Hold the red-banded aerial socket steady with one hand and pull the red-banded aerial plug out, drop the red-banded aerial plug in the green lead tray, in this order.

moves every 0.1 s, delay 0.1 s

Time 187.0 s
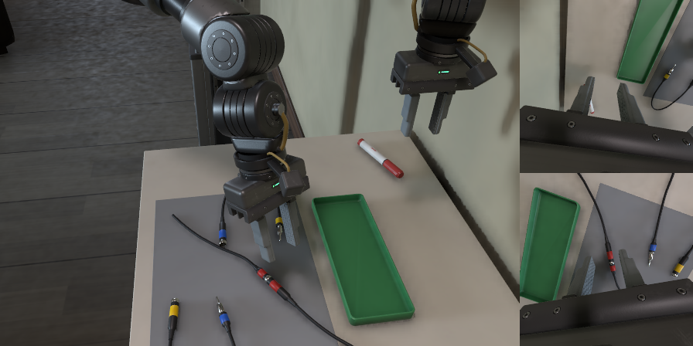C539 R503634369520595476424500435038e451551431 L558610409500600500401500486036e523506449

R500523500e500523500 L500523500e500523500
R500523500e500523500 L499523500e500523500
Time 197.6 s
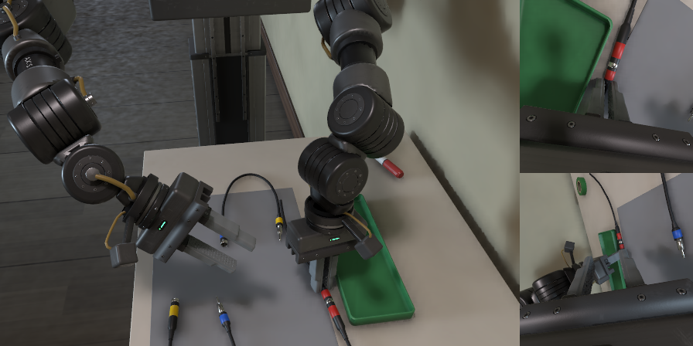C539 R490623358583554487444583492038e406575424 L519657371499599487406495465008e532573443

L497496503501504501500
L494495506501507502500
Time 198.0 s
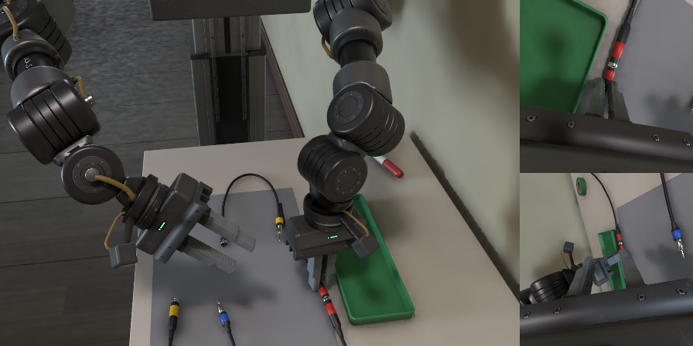C539 R490623358583554487444583492038e406575424 L518655372497599488404494472008e532572443

L494501509502509501500
L496502507501506501500
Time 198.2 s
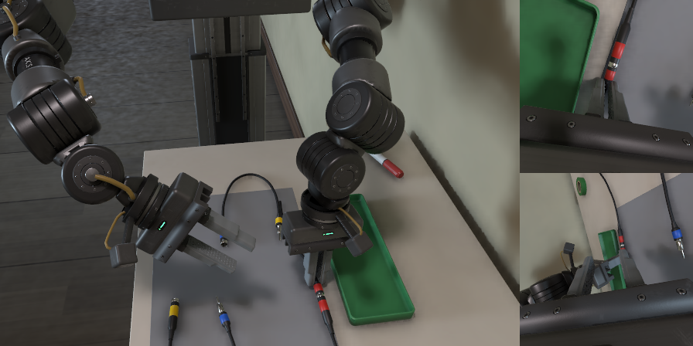C539 R490623358583554487444583492038e406575424 L516655374495599489403493478008e532572443

L497501504501503500500
hold
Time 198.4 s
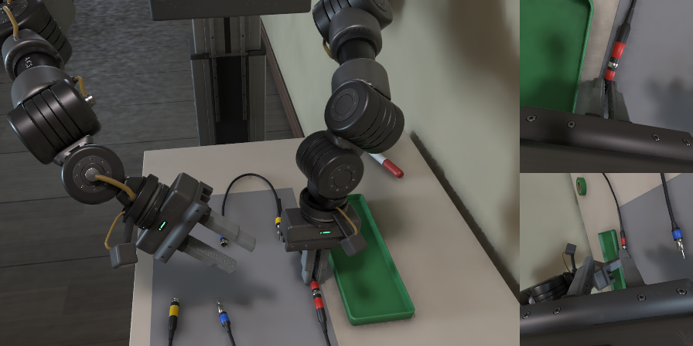C539 R490623358583554487444583492038e407575424 L515656375495599490402493482008e532573443

hold
hold
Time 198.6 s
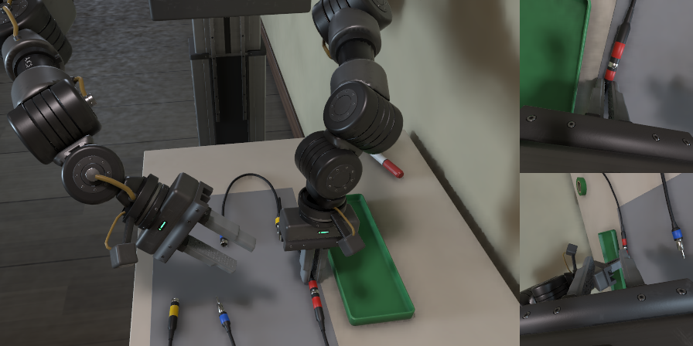C539 R490623358583554487444583492038e407575424 L515656375495599491402493482008e532573443

L501500500500500500522
hold
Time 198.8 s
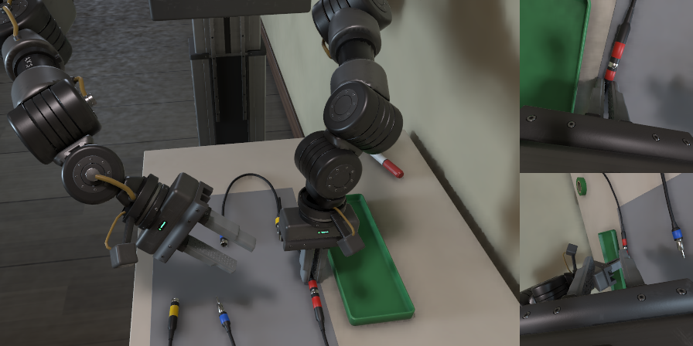C539 R490623358583554487444583492038e407575424 L515656375495599491402493482008e532573443

hold
hold
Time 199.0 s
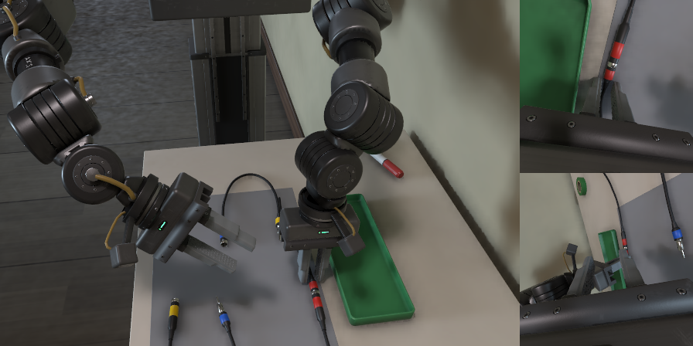C539 R490623358583554487444583492038e407575424 L515656375495599491402493482030e532573443

hold
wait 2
L500500497499501499500
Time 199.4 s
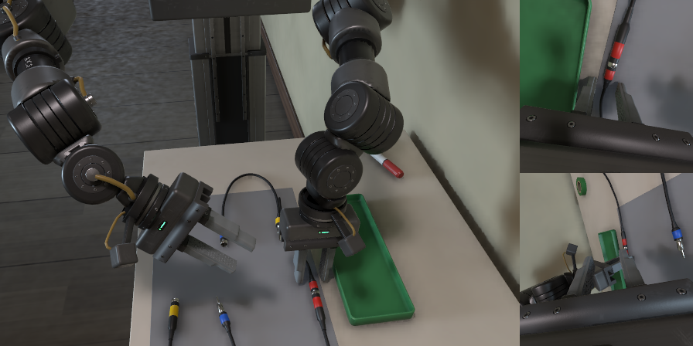C539 R490623358583554487444583492038e406575424 L515656375495599491402493482030e532573443

L501501494498502498500
L502502490498503496500
